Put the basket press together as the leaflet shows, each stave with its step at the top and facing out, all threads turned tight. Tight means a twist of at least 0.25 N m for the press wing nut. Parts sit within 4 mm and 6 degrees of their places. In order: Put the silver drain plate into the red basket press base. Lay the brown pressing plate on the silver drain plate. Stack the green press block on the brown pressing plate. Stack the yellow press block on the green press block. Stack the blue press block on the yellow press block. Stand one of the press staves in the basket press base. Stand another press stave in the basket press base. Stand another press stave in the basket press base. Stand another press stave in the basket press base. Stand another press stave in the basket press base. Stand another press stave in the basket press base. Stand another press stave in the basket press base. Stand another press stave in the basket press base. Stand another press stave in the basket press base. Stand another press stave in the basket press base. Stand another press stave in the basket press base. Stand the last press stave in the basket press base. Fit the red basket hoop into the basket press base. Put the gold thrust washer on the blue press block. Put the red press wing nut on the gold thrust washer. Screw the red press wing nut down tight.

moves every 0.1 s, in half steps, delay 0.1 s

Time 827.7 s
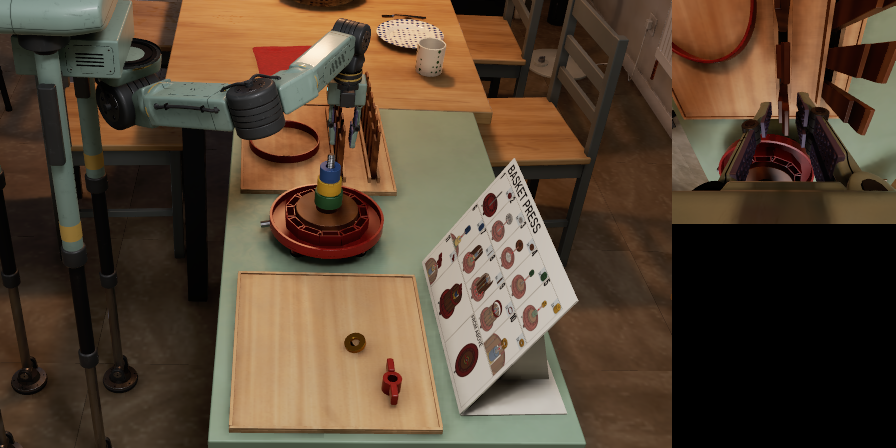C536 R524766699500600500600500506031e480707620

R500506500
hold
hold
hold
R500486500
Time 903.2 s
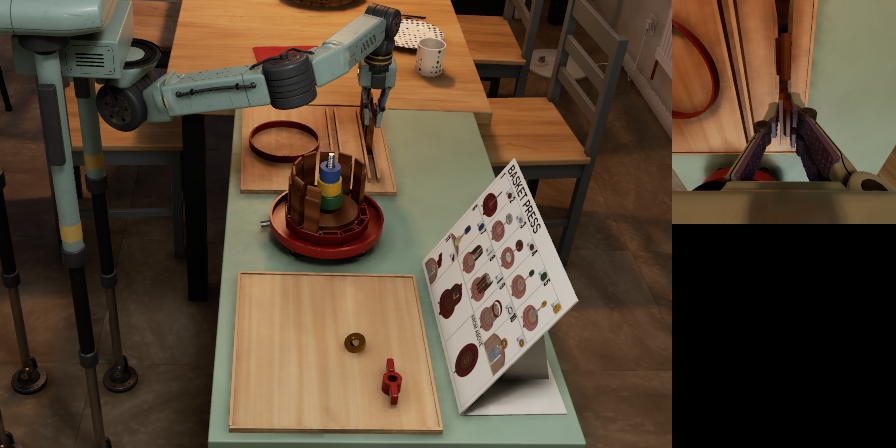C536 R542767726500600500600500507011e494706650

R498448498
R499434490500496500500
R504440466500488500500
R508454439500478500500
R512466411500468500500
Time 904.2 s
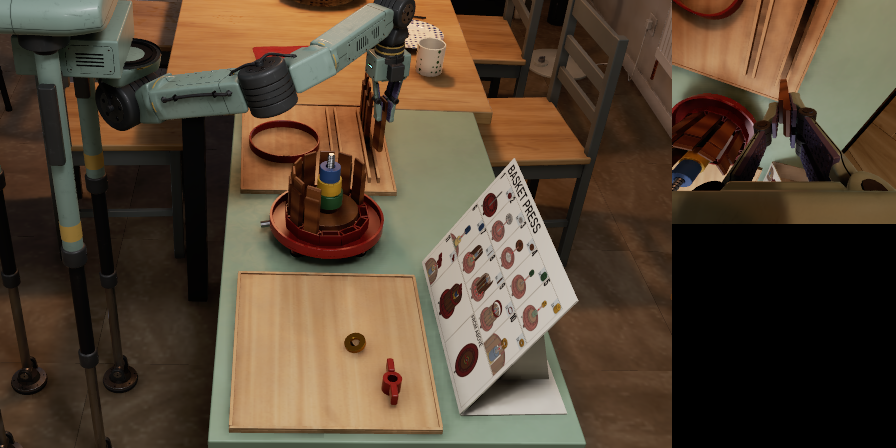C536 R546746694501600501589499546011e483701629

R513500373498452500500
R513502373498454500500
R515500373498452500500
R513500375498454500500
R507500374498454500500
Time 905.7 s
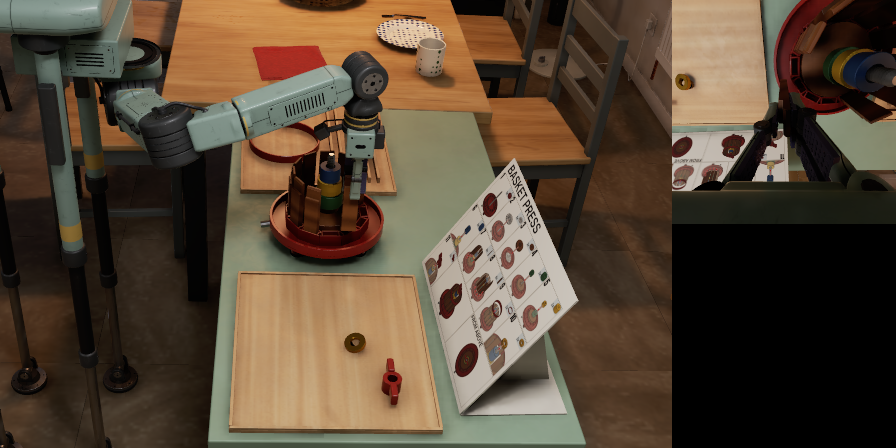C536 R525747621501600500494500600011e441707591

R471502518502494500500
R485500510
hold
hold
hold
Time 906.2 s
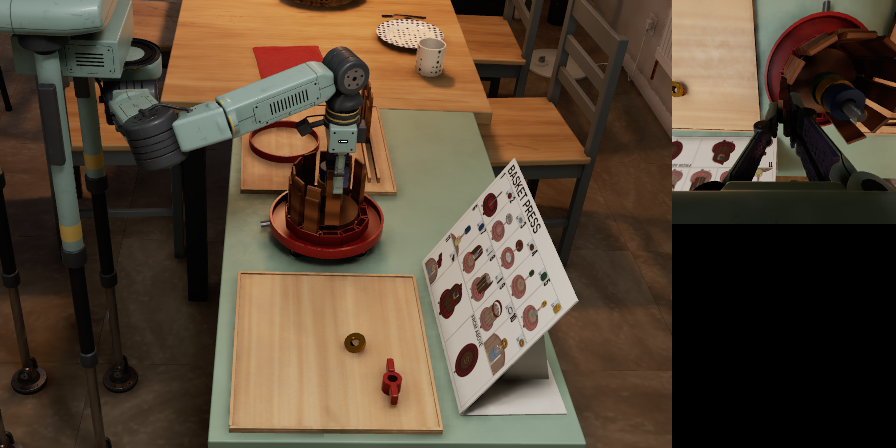C536 R520747624501600501491500600011e439708590

R500510502
R498522502
R498530502
R500532502
R500532500
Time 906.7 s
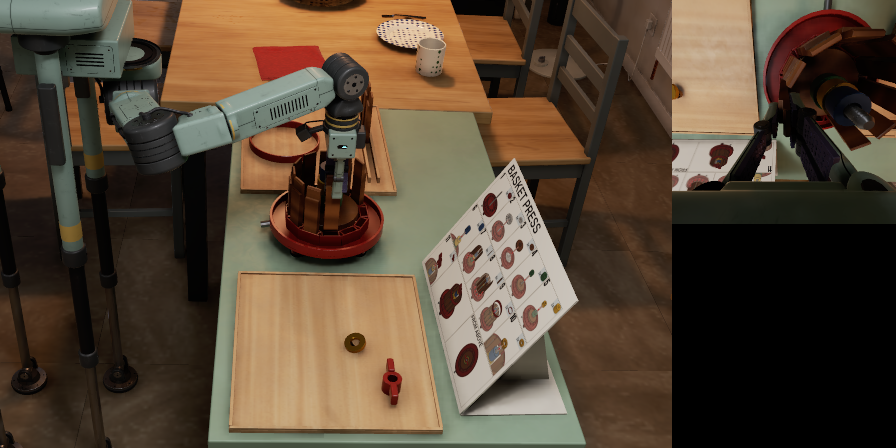C536 R520752624501600500491500600011e438711589

R500530500
R500524500
R500520500
R500514500
R500508500500500500520
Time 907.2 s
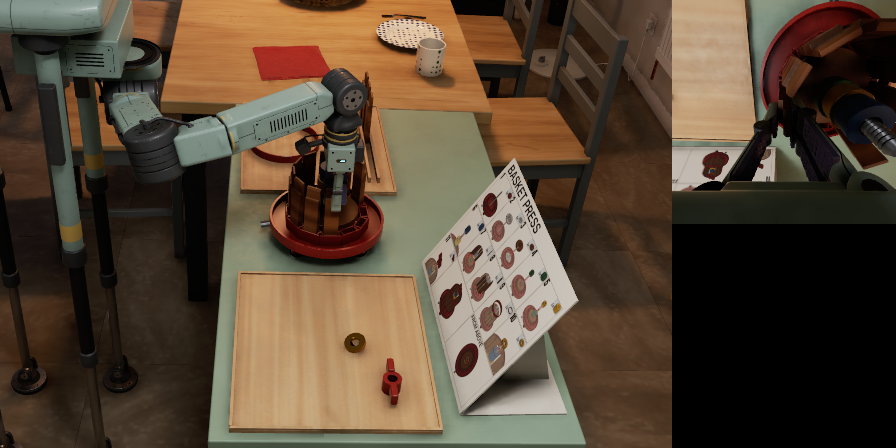C536 R520759624501600500491500600011e438714588

hold
R500498500
hold
hold
hold
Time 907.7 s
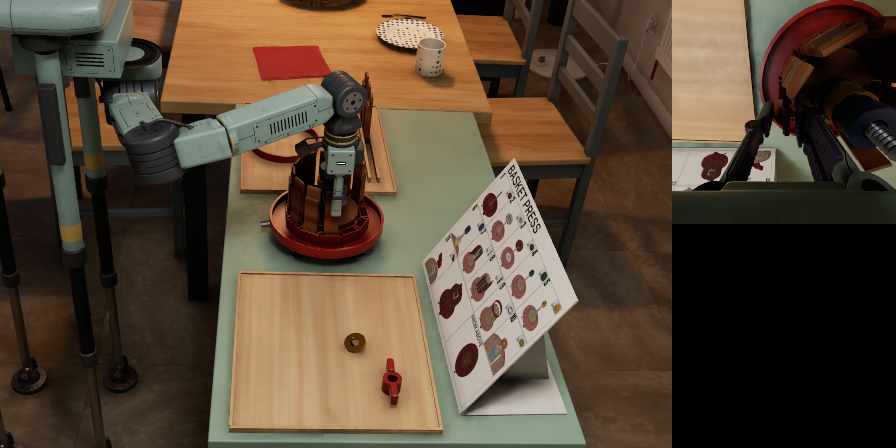C536 R520759624501600500491500600031e438714588

hold
hold
hold
hold
R500486500
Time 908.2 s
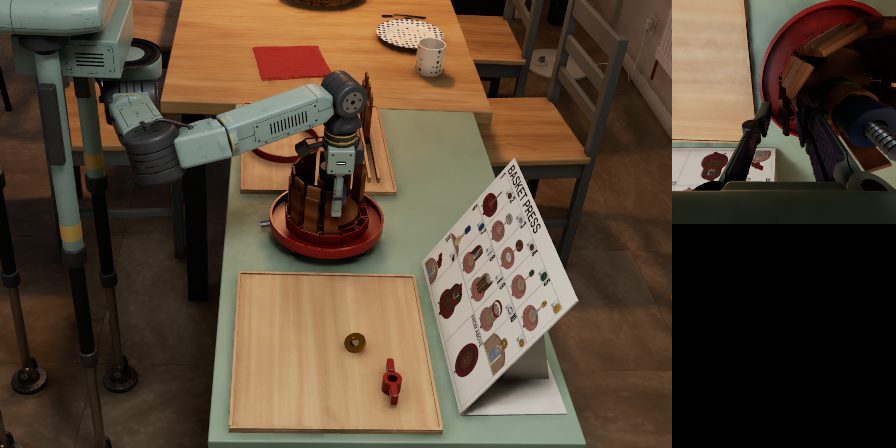C536 R520759624501600500491500600031e438714588

R500470500
R500442500
R500418500
R500402502500504500500
R501408508500510502500
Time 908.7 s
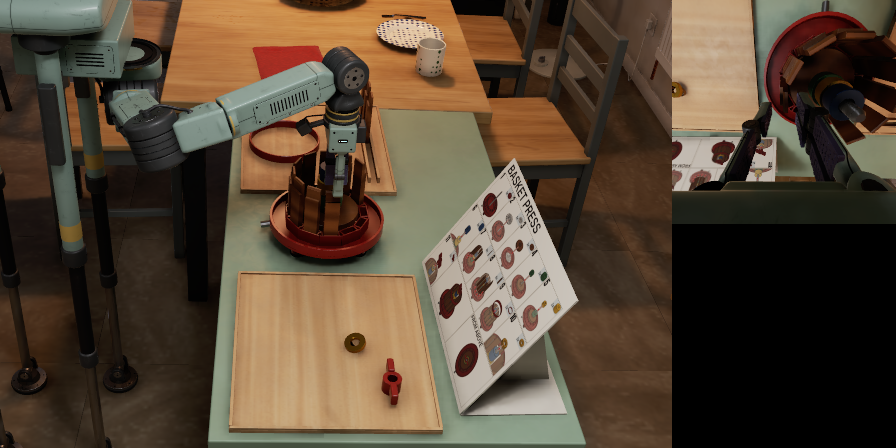C536 R520742624501600500492500600031e439705591

R503430521500524502500
R507462535500540500500e511458522
R509490554500560500500e513460524
R511506568500578500500
R514514579500592500500
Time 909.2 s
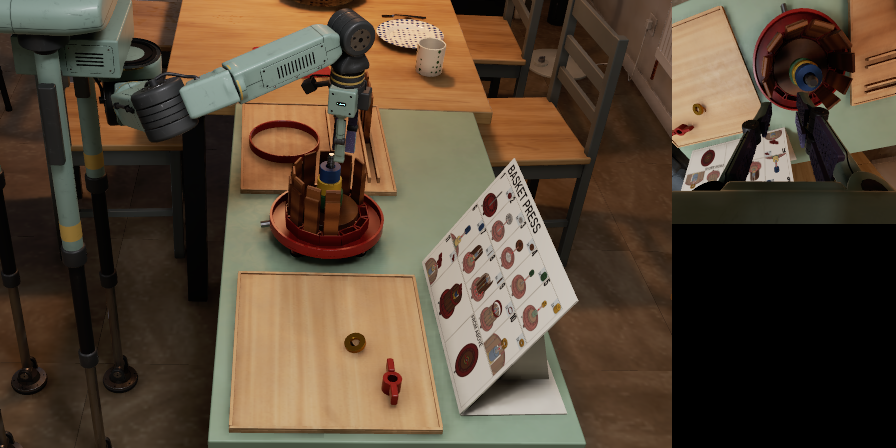C536 R522733636500600500537500593031e443694598

R515516583500598500500e532472531
R515516585502600500500e540486530
R515516585502600500500e547504524
R515516585500600500500e553514525
R515516587500602498500e559522526
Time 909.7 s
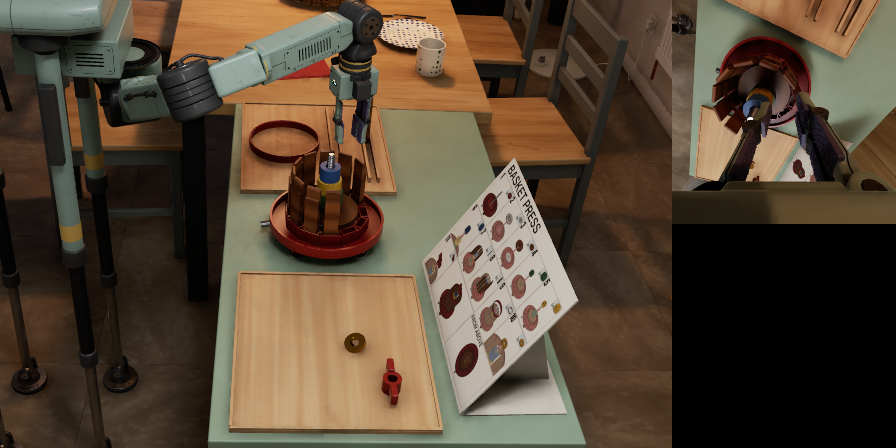C536 R526737659500600500597500525031e455691606

R515516587502602498500e557520530
R516516589502604498500e557514538
R517516587502604500500e559518542
R514516589502606500500e560522546
R516516589500606500500e554512552
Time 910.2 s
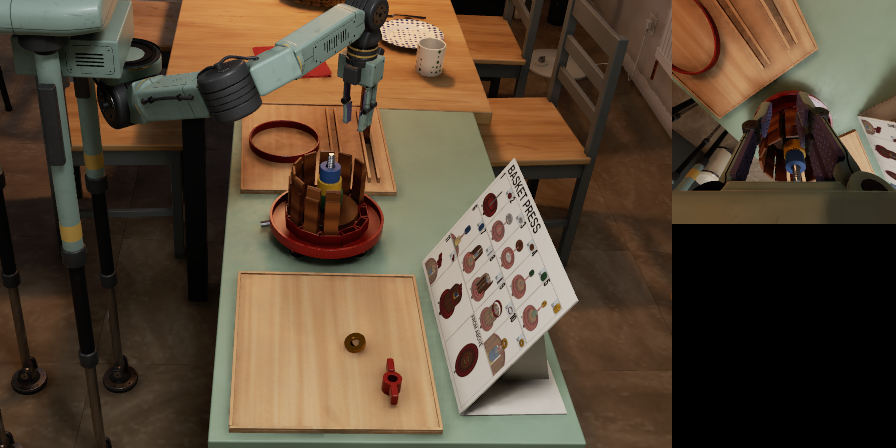C536 R530741683500600500575500433031e472696617

R516516589500604498500e551508555
R516516591500606498500e546504561
R514516589502608500500e542500564
R515514587502604500500e540508564
R516516591500606498500e537504570
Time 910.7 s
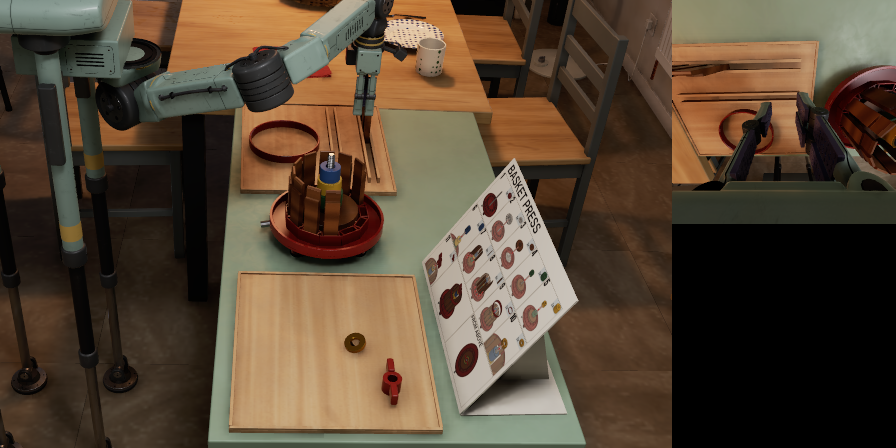C536 R535746708499600500485500401031e484698634

R516516589500604498500e537512571
R514514589500604498500e533512573
R515516585500600500500
R514514579502594498500
R511512568502584498500
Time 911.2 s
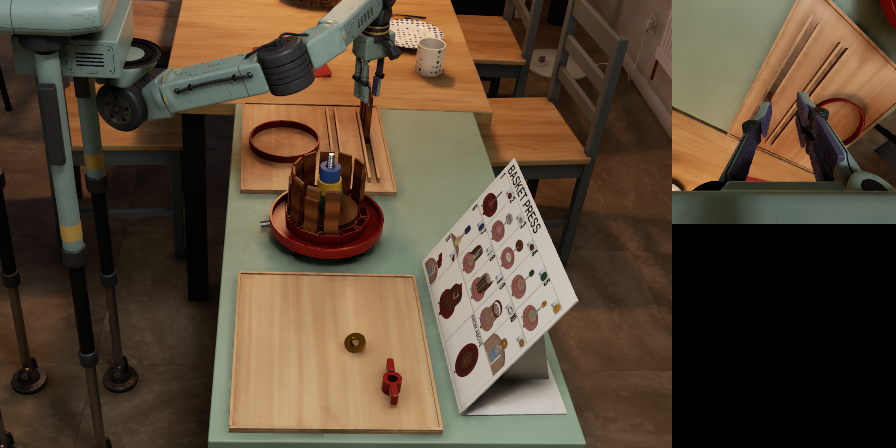C536 R539750732500600500410500456031e492699655

R509510554500564498500
R507508539500546500500
R505504523500528500500
R503500510502514498500
R499500504502504498500
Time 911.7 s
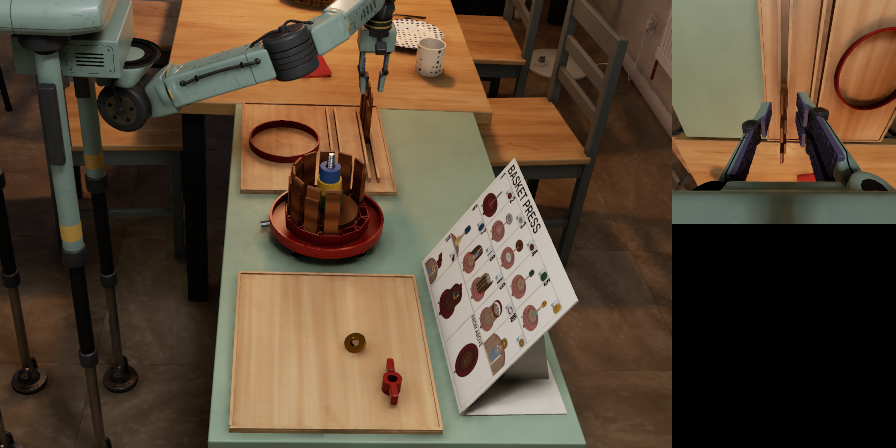C536 R541752741500600500400500493031e493698664

R500500498
R500500498500500500500
R500500500
R500506502
R500514500
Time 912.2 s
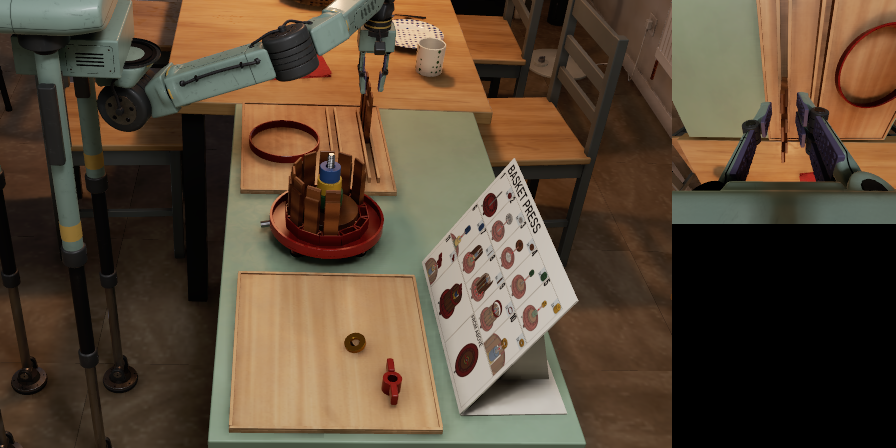C536 R541752741500600500400500493031e493698664

R500528500
R500540500
R500546500
R500544500
R500538500
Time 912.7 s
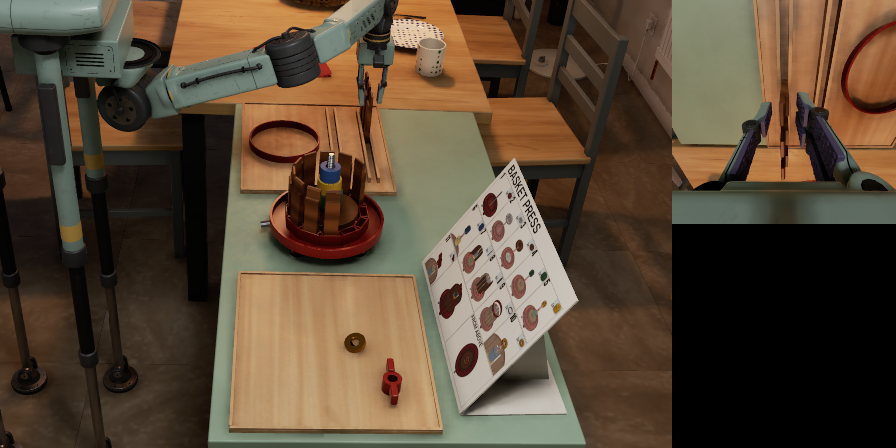C536 R541762741500600500400500493031e495702663

R500526500500500500469
R500514500
R500506500
R500504500
R500502500
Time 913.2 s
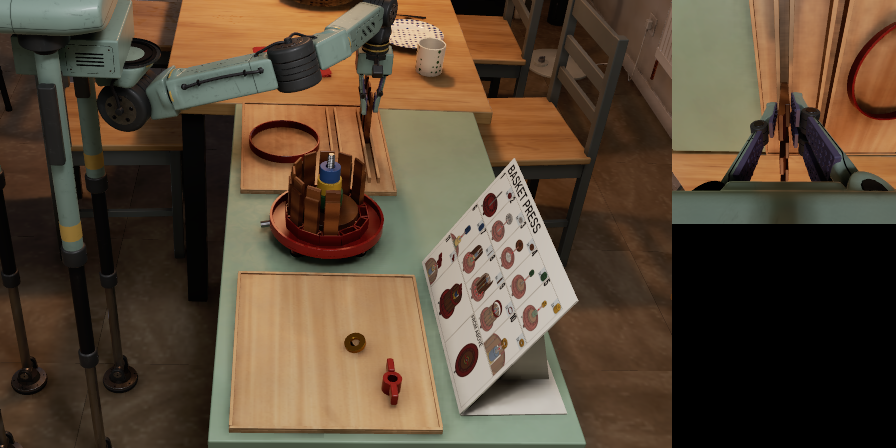C536 R541767741500600500400500493012e496704663

hold
hold
R500488500
R500470500
R500446498500498500500
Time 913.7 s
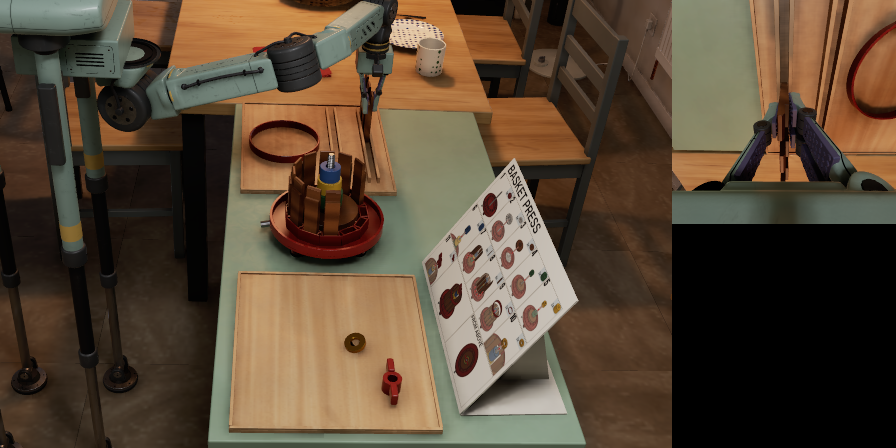C536 R541765741500600500400500493011e495704663

R499432490500496500500
R502440470500486500500
R505458444500472500500
R509468414500458500500
R512470395500448500500
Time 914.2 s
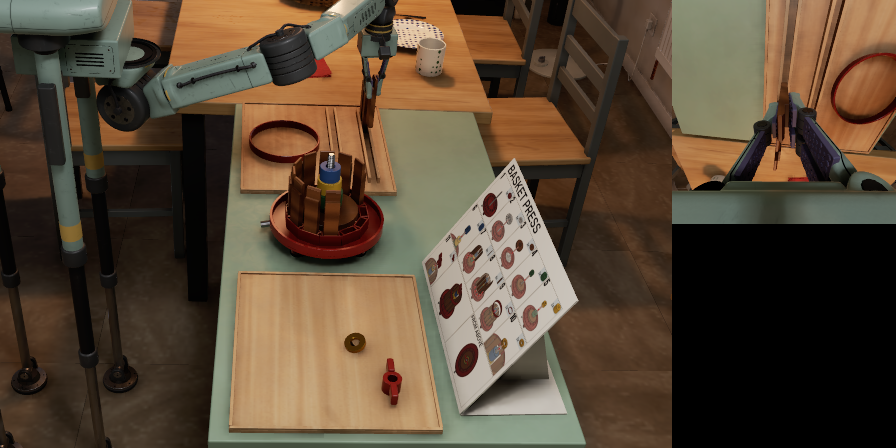C536 R542750729501600501404501473011e491697654

R511476384498444502500
R512484379498440502500e477516416
R513492375500438500500
R513498375498438500500
R513500375498436502500
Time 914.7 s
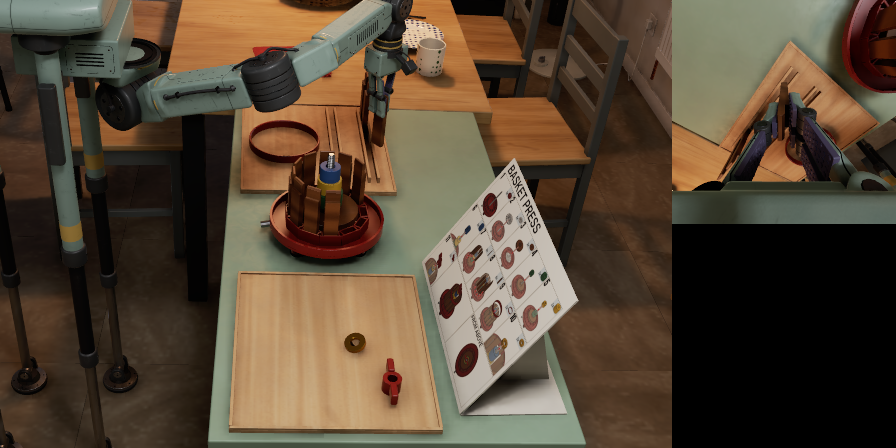C536 R545746696501600501434501425011e484700630

R513502375498436502500
R513500375498438500500
R510500376500438500500
R510500376500438500500
R513502373498436500500
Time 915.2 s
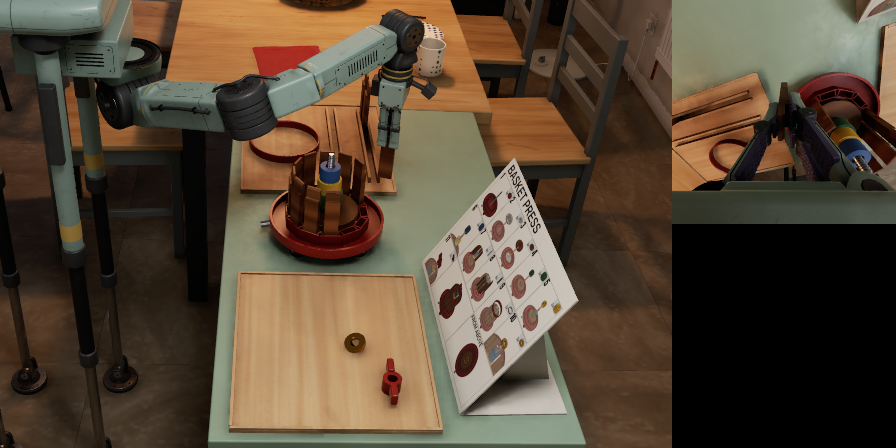C536 R548746661500600501487501401011e474706614

R511500372498436500500
R506500378498438500500
R488500395498444500500e454496464
R467500417498450500500e446484463
R449500445500462500500
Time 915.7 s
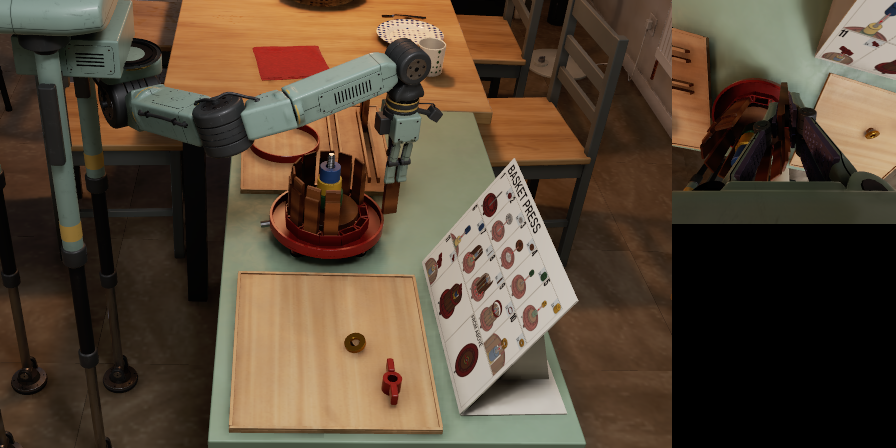C536 R546746631500600500540500408011e463707603

R441504474500474500500
R441504492500482500500
R440502498500484502500
R450502499500488502500
R466502501502492502500
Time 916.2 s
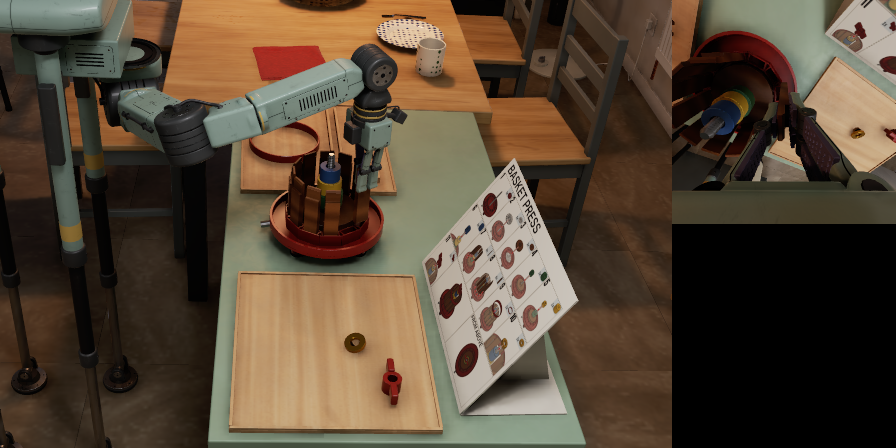C536 R531747627501600500556499417011e449708594

R482502502
hold
hold
hold
R500510500
R500522500
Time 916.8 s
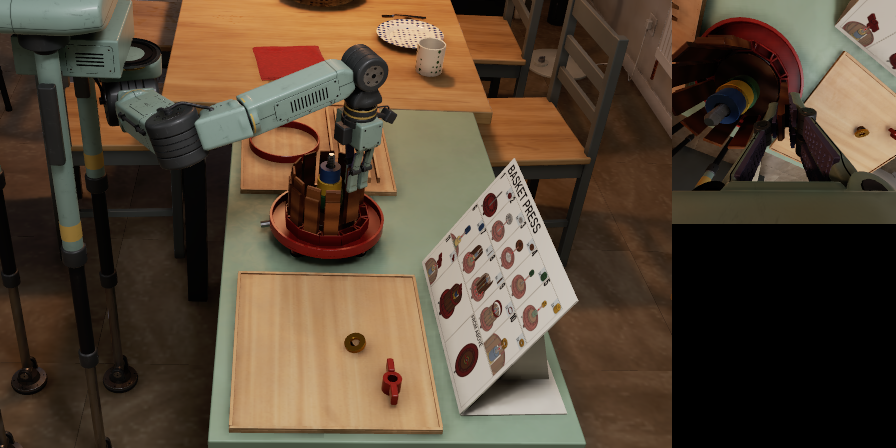C536 R528747628500600501558500418011e447708593

R500530498
R500532500
R500532500
R500530500
R500526500
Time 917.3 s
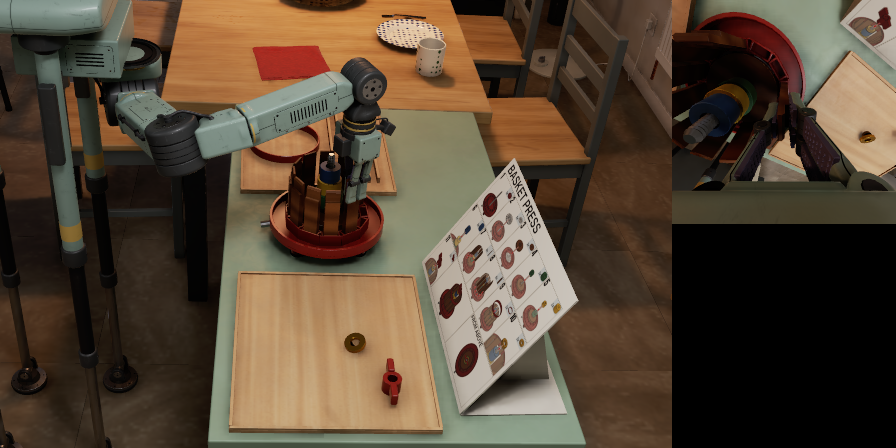C536 R528754627500600501558501418011e447712592

R500522500
R500514500
R500508500500500500520
hold
R500498500
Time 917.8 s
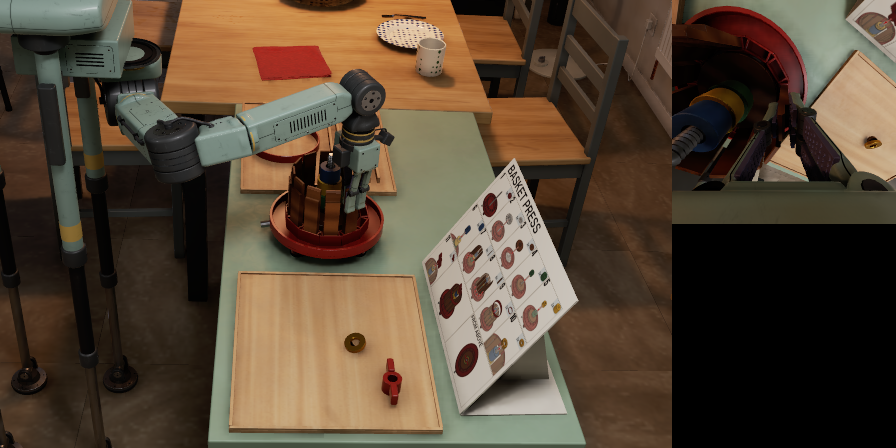C536 R528760627500600501558501418014e447714591

hold
hold
hold
hold
hold
R500488500
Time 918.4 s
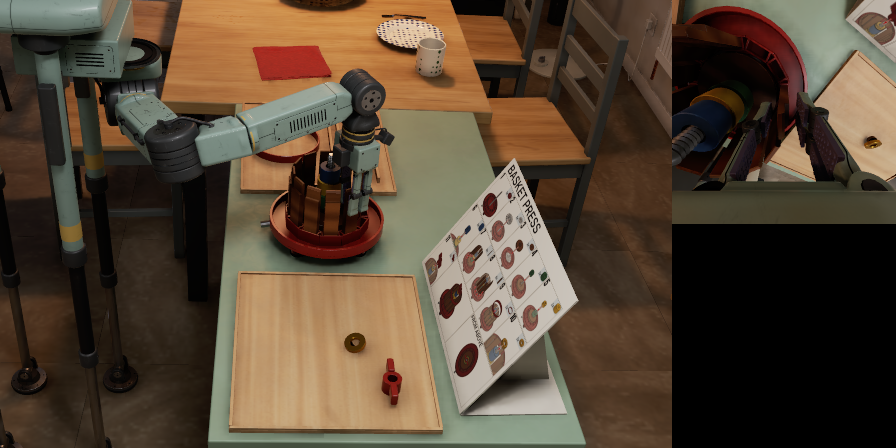C536 R528759627500600501558500418031e447714592

R500472500
R500446502
R501426504500502500500
R502416514498506500500
R502414531500514500500
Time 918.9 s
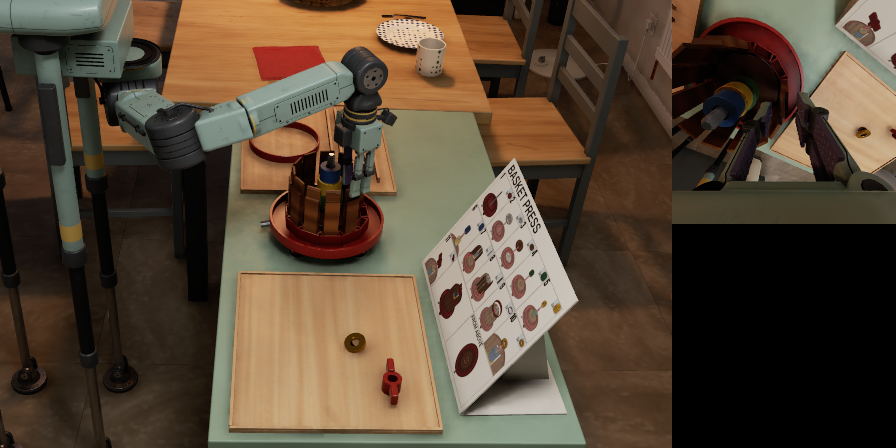C536 R528744629500600500556500417031e448706595

R504420559500528500500
R507434584500540500500
R510462606500550500500
R511494614500554500500
R510514618502558500500
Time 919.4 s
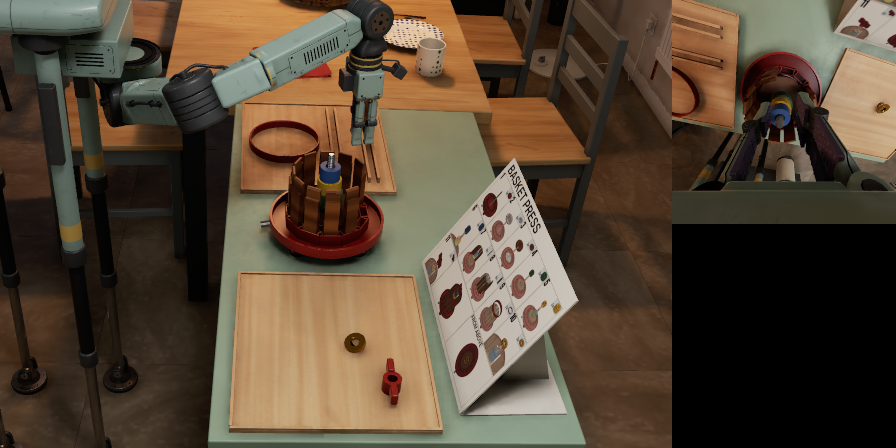C536 R530730653500600500520500402031e457693606

R509522616502556500500e557504542
R511524616500556500500e562512547
R513528617500558500500e564512553
R510526618502558500500e561512557
R508526618502556498500e556504564
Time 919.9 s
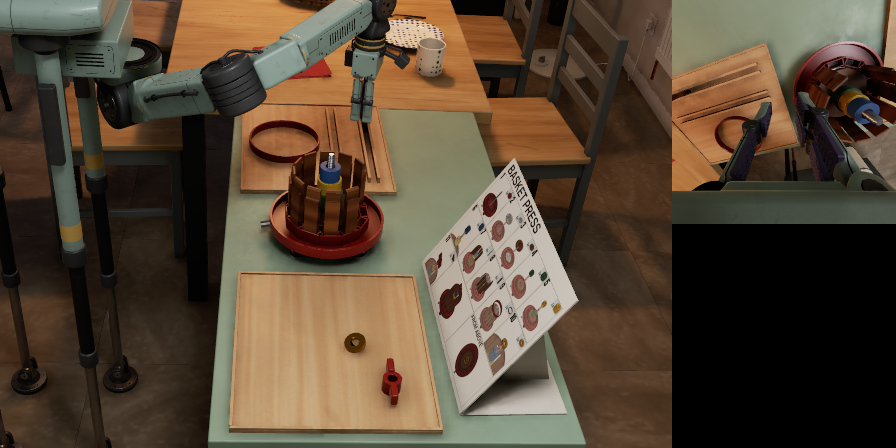C536 R533736685500600500467500406031e473694620

R511528616500556498500e556514568
R510526620500558498500e558518578
R510528620502558500500
R511526616502558498500
R511524616502556498500e540516590
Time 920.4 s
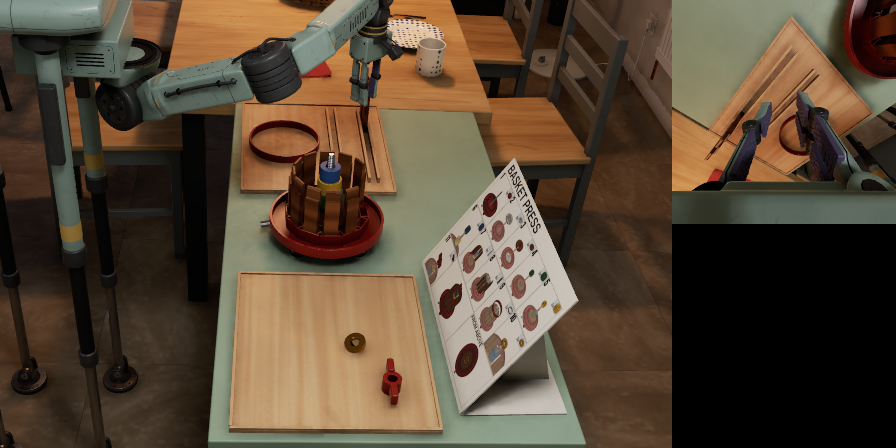C536 R536744717500600500423500436031e487696642

R512524619500558498500e542530596
R511526614500556500500
R510524610502554498500
R508520590502544498500
R509516572500534498500
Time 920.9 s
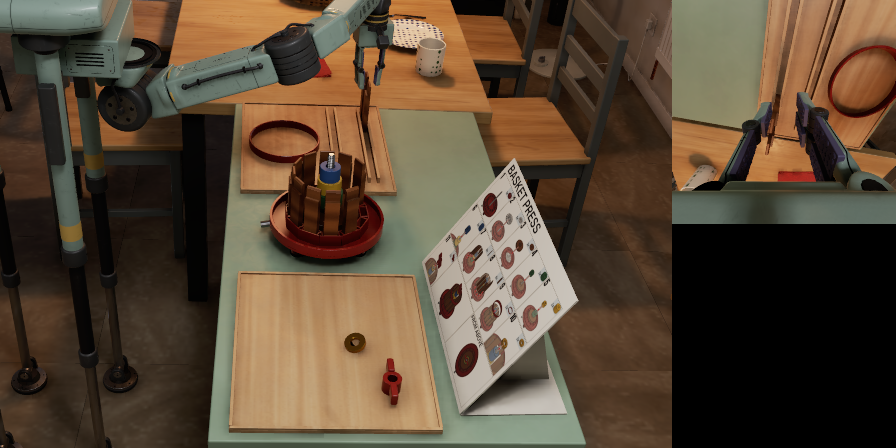C536 R539750747500600500402500481031e495701669

R506510547500524498500
R504506529502516498500
R503502510
hold
R500500500
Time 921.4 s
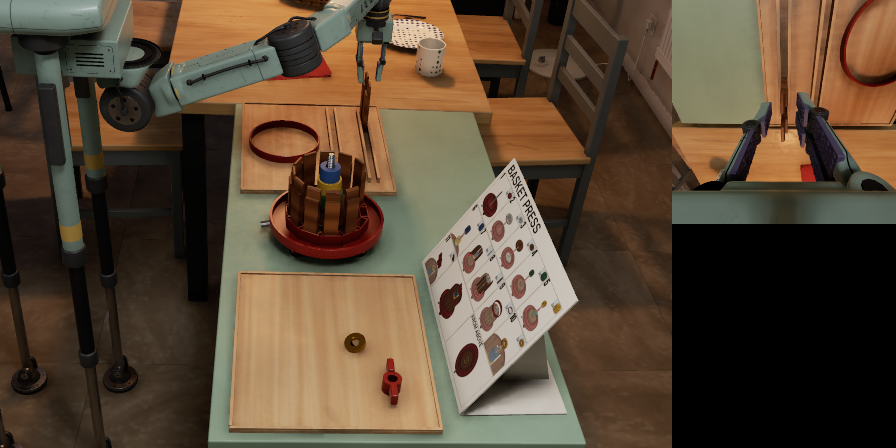C536 R540752754500600500400500493031e495702676

hold
hold
R500508500
R500518500
R500532500
R500540502
